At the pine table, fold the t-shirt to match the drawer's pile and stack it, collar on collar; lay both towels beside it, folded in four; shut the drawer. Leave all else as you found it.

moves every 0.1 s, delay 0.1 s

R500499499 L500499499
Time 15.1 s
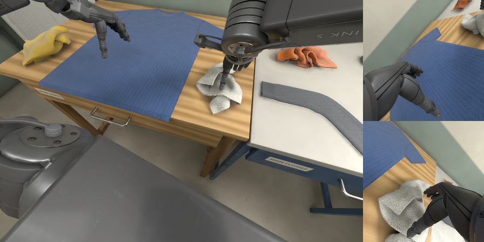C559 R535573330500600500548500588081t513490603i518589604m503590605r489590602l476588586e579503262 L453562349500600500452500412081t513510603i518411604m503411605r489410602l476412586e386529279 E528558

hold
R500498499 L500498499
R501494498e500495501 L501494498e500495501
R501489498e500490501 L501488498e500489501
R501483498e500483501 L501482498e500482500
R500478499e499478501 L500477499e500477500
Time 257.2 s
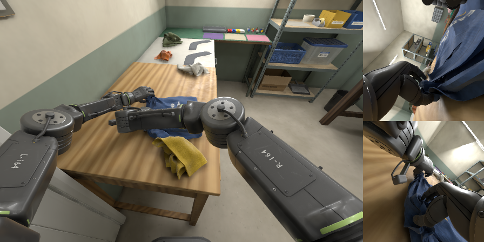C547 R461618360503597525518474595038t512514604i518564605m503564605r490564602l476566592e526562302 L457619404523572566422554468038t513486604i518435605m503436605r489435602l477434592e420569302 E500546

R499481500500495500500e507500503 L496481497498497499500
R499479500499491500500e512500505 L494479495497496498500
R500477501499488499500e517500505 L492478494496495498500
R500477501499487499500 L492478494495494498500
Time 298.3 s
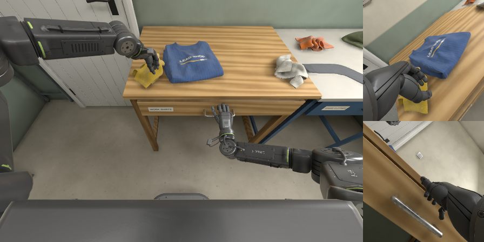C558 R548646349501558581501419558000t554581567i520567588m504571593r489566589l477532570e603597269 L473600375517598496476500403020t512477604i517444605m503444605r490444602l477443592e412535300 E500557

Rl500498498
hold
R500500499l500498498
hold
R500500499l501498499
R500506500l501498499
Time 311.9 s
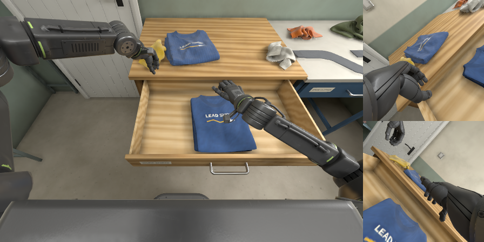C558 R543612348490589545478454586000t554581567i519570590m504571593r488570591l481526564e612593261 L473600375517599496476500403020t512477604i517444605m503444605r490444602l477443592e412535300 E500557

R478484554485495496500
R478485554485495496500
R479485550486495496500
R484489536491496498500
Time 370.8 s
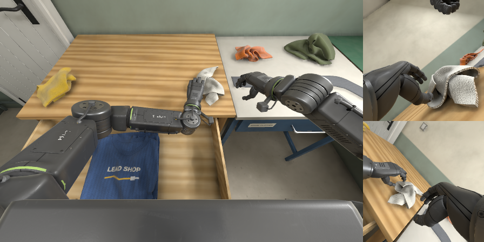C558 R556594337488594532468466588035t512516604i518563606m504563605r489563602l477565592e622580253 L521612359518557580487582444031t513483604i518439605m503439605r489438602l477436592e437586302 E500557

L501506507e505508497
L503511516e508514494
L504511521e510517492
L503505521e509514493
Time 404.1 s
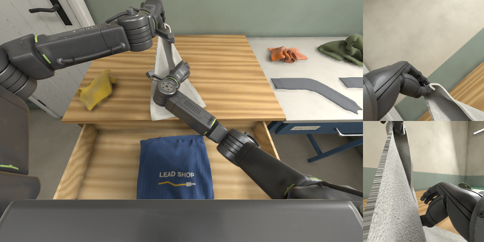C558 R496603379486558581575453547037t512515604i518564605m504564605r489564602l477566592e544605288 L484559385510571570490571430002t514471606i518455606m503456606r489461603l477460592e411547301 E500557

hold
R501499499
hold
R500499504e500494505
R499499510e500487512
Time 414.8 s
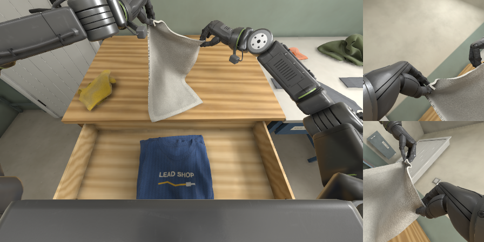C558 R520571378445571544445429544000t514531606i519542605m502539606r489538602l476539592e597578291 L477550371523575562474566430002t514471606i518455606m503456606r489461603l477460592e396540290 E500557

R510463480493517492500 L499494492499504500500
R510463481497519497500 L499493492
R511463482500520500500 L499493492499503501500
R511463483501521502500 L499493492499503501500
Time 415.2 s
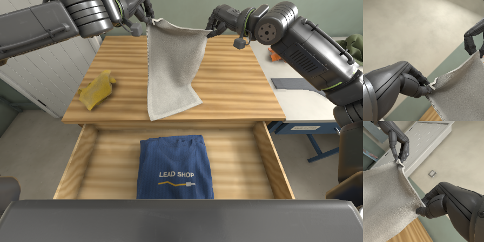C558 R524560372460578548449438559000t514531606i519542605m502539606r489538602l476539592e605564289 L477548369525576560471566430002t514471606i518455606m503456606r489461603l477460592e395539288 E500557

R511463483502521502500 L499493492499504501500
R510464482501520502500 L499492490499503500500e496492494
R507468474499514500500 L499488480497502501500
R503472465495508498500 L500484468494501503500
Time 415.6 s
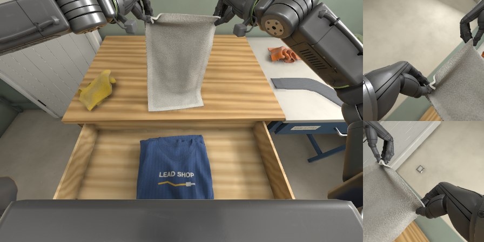C558 R528548367471577557465436569000t514531606i519542606m502539606r489538602l476539592e606562288 L477546366527577558468564430002t514471606i518455606m503456606r489461603l477460592e393537286 E500557

R501477458493503496500 L500480459492501504500
R500478454491501495500 L500479455491500505500
R500478454491500495500e506472496 L500479455490500504500e497487490
R500480455490499495500e507466493 L500480455490500505500e497478485
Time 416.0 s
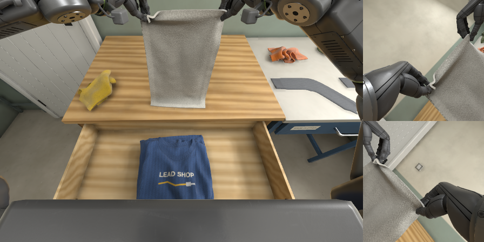C558 R529540353476582552466443575000t514531606i519542606m502539606r489538602l476539592e608556288 L477541354524582552465557426002t514471606i518456606m503456606r489461603l477460592e391532282 E500557

R500485458489498494500e507464491 L500486458489502506500
R500491461487496494500e508467489 L501491460488504507500
R500496463486495493500e506469489 L501495463487505507500
R500498465486494493500e504471489 L500498465486505507500
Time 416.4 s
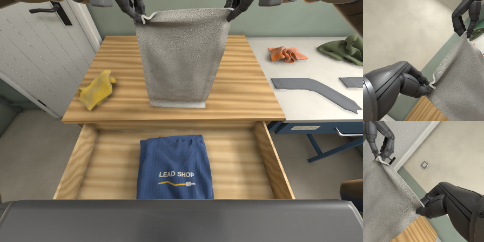C558 R529536340481589541461455580000t514531606i519542606m502539606r489538602l476539592e610545285 L477536340520589541460545420002t514471606i518456606m503456606r489461603l477460592e390525277 E500557

R499499466486494493500e503473490 L500498466486505507500
R499500466486495493500e503475490 L500500466486505507500
R500508467e506479485 L500508467
R500518469494498497500e511485480 L500518469494502503500
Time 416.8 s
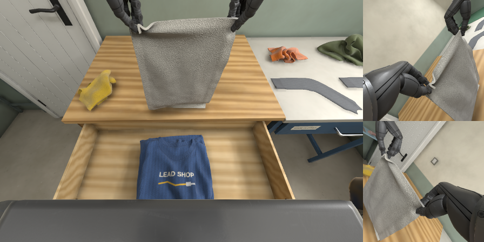C558 R528536328486595526454470584000t514531605i519543606m502539606r489538602l476539592e611536282 L477536328515595526453530417002t514471606i518456606m504457606r489461603l477460592e390522275 E500557

R500525471e514490477 L500526471
R500527474e514492477 L500527474
R500520481 L500521481
hold
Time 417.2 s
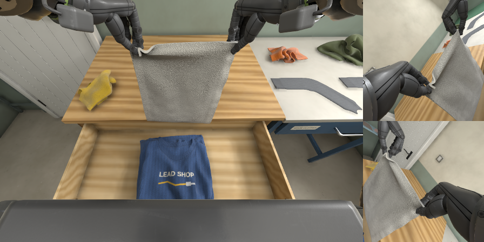C558 R528544319488596524453473584000t514531605i519543606m502539606r489538602l476539592e615531275 L477544320514596523452527417002t514471606i518456606m504457606r489461603l477460592e388523273 E500557

hold
hold
hold
hold
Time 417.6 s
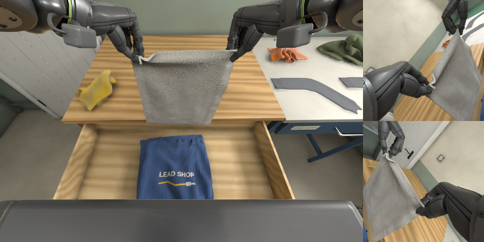C558 R528546318488597523452474584000t514531605i519543606m502539606r489538602l476539592e616531273 L477546318514597522451526417002t514471606i518456606m504457606r489461603l477460592e387524272 E500557

hold
hold
hold
hold
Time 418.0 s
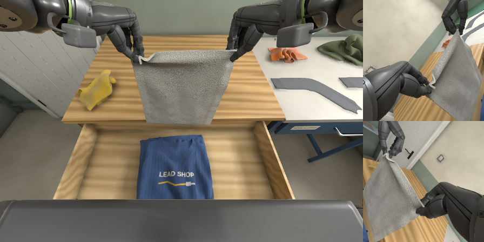C558 R528546318487597523452474584000t514531605i519543606m502539606r489538602l476539592e616531273 L477546318514597522451526417002t514471606i518456606m504457606r489461603l477460592e387524272 E500557

hold
hold
hold
hold
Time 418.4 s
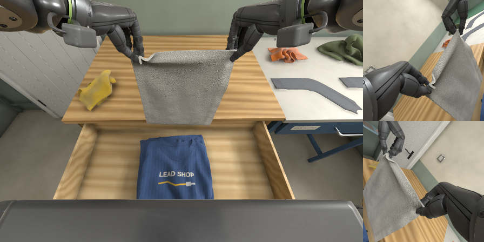C558 R528546318487597523452474584000t514531605i519543606m502539606r489538602l476539592e616531273 L477546318514597522451526417002t514471606i518456606m504457606r489461603l477460592e387524272 E500557

hold
hold
hold
hold
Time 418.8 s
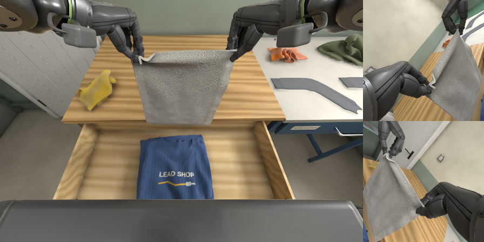C558 R528546318487597523452474584000t514531605i519543606m502539606r489538602l476539592e616531273 L477546318514597522451526417002t514471606i518456606m504457606r489461603l477460592e387524272 E500557

hold
R501498493497500498500e499493498 L499497493497500503500
R501496487493500496500e497484496 L499495487493500505500
R500494482490500495500e495478495 L499494482490500506500
R500493480489500494500e493476495 L500494480489500506500e508484499
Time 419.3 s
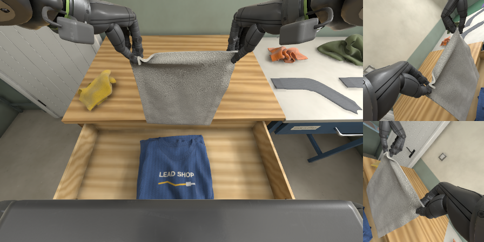C558 R528546316490598518452479585000t514531605i519543606m502539606r489538602l476539592e616529272 L477545316511598518451521415002t514470606i519455606m504457606r489461603l477460592e387523272 E500557

R500493480489499493500e493476494 L500493480489500507500e508480495
R501493480488500493500e492476493 L500493480489500507500e509477493
R501493480488500493500e492476493 L500494480489500507500e509476492
R501493480489500494500e492477493 L500494481489500506500e509478491
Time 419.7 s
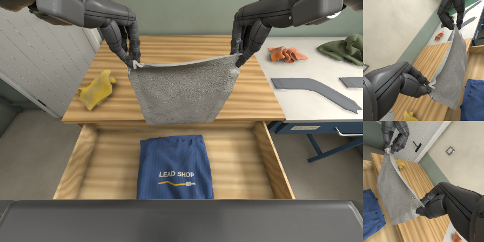C558 R529543309497600506451493587000t514531605i519543606m502539606r489538602l476539592e614521270 L477543309503600506450507414001t514470606i519455606m503456606r489461603l477460592e390517271 E500557

R500495486492500496500e494484495 L500495486492500505500e507484494
Le504490496
Lm500501500
R500499498
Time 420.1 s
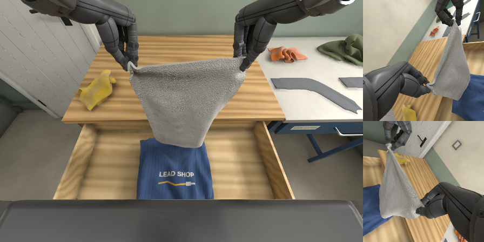C558 R529542305501600497451503587000t514531605i519543606m502539606r489538602l476539592e612515269 L476542305498600497450497414000t513468605i519455606m504461604r489461603l477460592e392511269 E500557

Lt501486495
L499500498
hold
hold
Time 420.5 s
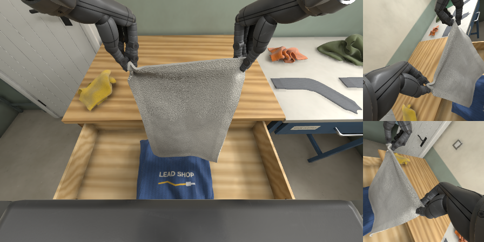C558 R529542305501600497451503587000t514531605i519543606m502539606r489538602l476539592e612515268 L476542305498600497450496414000t513468605i519455606m504461604r489461603l477460592e393510269 E500557

hold
Li498510496
hold
hold
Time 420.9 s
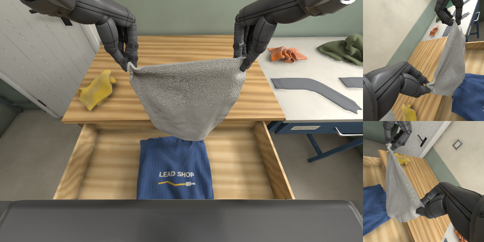C558 R529542305501600497451503587000t514531605i519543606m502539606r489538602l476539592e612515268 L476542305498600497450497414000t512468605i518455606m504461604r489461603l477460592e392511268 E500557

hold
hold
hold
hold
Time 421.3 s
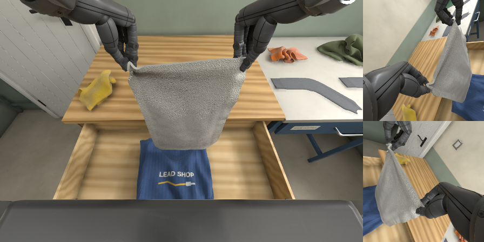C558 R529542305501600497451503587000t514531605i519543606m502539606r489538602l476539592e612515268 L476542305498600497450497414000t512468605i518454606m504461604r489461603l477460592e392511269 E500557

hold
hold
hold
hold
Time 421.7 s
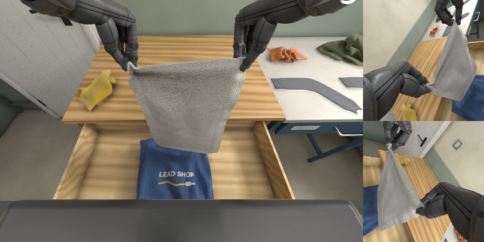C558 R529542305501600497451503587000t514531605i519543606m502539606r489538602l476539592e612515268 L476542305498600497450497414000t512468605i518454606m504461604r489461603l477460592e392511269 E500557

hold
hold
hold
hold
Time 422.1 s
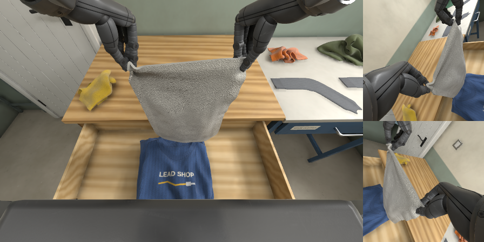C558 R529542305501600497451503587000t514531605i519543606m502539606r489538602l476539592e612515268 L476542305498600497450497414000t512468605i518454606m504461604r489461603l477460592e392511269 E500557

hold
hold
hold
hold
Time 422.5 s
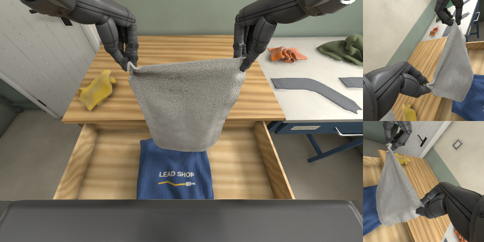C558 R529542305501600497451503587000t514531605i519543606m502539606r489538602l476539592e612515268 L476542305498600497450497414000t512468605i518454606m504461604r489461603l477460592e392511269 E500557

hold
hold
hold
hold
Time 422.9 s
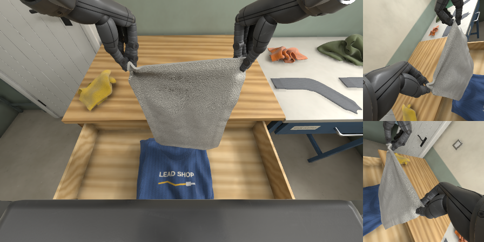C558 R529542305501600497451503587000t514531605i519543606m502539606r489538602l476539592e612515268 L476542305498600497450497414000t512468605i518454606m504461604r489461603l477460592e392511269 E500557

hold
hold
hold
hold
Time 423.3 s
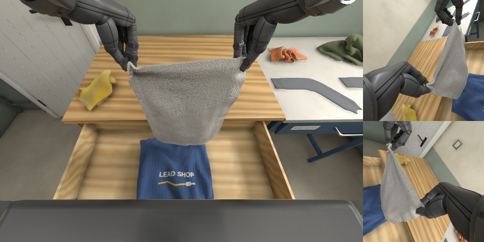C558 R529542305501600497451503587000t514531605i519543606m502539606r489538602l476539592e612515268 L476542305498600497450497414000t512468605i518454606m504461604r489461603l477460592e392511269 E500557

hold
hold
R500500509505500502500e502501497 L500500509505500497500e498502498
R499501520510501505500e504502494 L501501520510499494500e495505498
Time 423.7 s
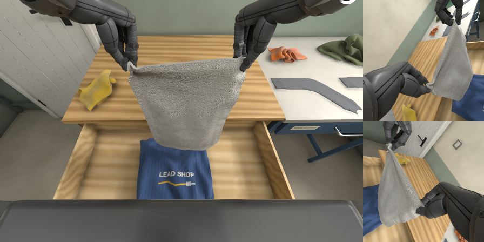C558 R529542305501600497451503587000t514531605i519543606m502539606r489538602l476539592e612515268 L476542305498600497450497414000t512468605i518454606m504461604r489461603l477460592e392511269 E500557

R499502528514502507500e506505495 L501502527513498493500
R499502530515502508500e507509498 L501502530515498492500
R499503531515502508500e506511501 L501503531515498492500
R499505532515502508500e506516506 L501504532515498492500
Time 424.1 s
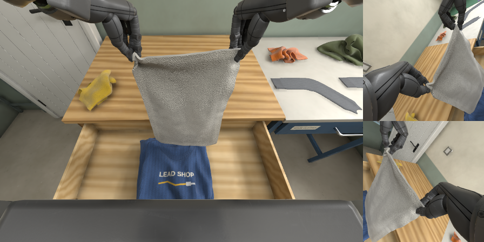C558 R528543314494599512453487587000t514531605i519542606m502539606r489538602l476539592e613516267 L477543314506599511452513413000t512467605i518454606m504461604r489461603l477460592e391512268 E500557

R499507534514502507500 L501506534514498493500
R500508535513502507500 L500508535513498493500
R500510537512503506500 L500511536512497494500
R500512537511503506500 L499512537511497494500
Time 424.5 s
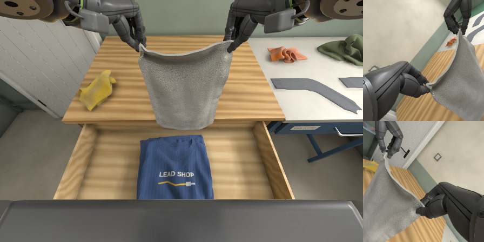C558 R528545326487596526456470585000t514531605i519542606m502539606r489538602l476539592e614521269 L478545327514596526456529415000t512467605i518454606m504461604r489461603l477460592e389517270 E500557

R500514537510503505500 L499514537511497495500
R500516537510503505500 L499515537510497495500
R501519537510503505500 L500519537510497496500e504515516
R500523536509503504500e496516515 L500523537509497496500e505516517
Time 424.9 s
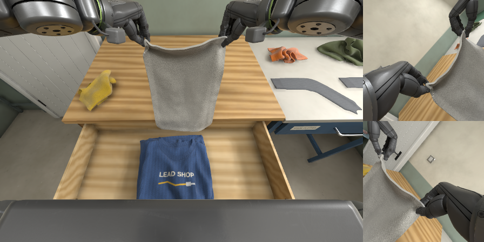C558 R528550339483591537461459582000t514531605i519542606m502539606r489538602l476539592e614526273 L477550339518591537461541418000t512467605i518454607m504461604r489461603l477460592e390522275 E500557

R500527536509503504500e494517516 L500526536509497496500
R500529536508503504500 L500528535508497496500
R500530535508503503500 L499530535508497496500
R500531534507503503500 L499531534507497497500
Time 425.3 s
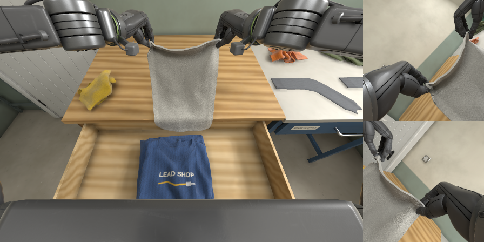C558 R528558352480586546466449579000t514531605i519542606m502539606r489538602l476539592e613531278 L478558352520586546465550421000t512467605i518453607m504461604r489461603l477460592e391527280 E500557

R500531532506503502500 L500531532506497498500
R500531531506502502500 L500531530506497498500
R500531529505502502500 L500531528e510524517
R500532527504502502500 L500532527504498499500e511522516
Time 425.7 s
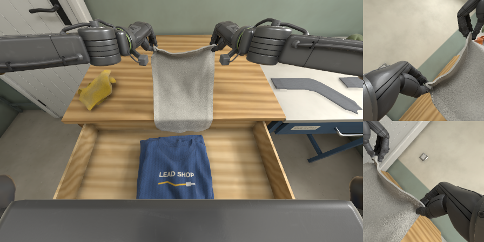C558 R528568363479582553470443577000t514531605i519542606m502539606r489538602l476539592e610539284 L478568363521583552469556423000t512466604i518453607m504461604r489461603l477460592e394536286 E500557

R500532527503502501500 L500532527504499499500e511523515
R500532527503502501500 L500532527504499499500e511524514
R500531527503502501500 L500531527503499498500
R500530525503501501500 L500530525503498499500
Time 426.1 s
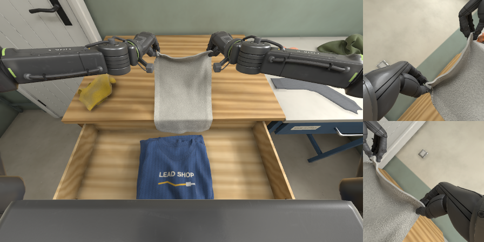C558 R528579373479580556472440575000t514531605i519542606m502539606r489538602l476539592e607547288 L478579373521580556471560425000t512466604i518453607m504461604r489461603l477460592e397543291 E500557

R500521517503501501500e490515509 L499521517
Re494507505 L500511508
hold
L500500499
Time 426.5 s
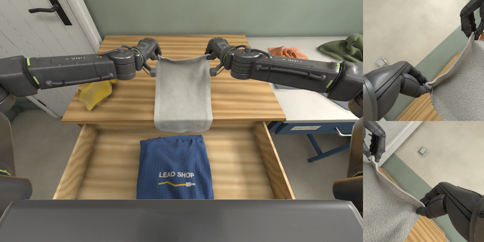C558 R528586378479579558473438574000t514531605i519542606m502539606r489538602l476539592e604552291 L478586378521579558473561426000t512466604i518453607m504461604r489461603l477460592e400549294 E500557

hold
hold
hold
hold
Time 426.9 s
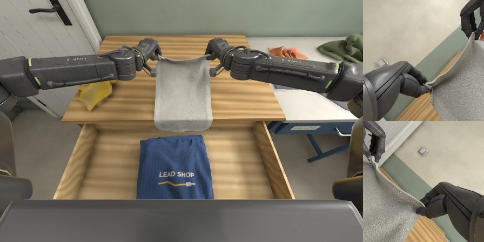C558 R528586379479578558474438574000t514531605i519542606m502539606r489538602l476539592e604553291 L478586379521579558473562426000t512466604i518453607m504461604r489461603l477460592e401550294 E500557

hold
hold
hold
hold
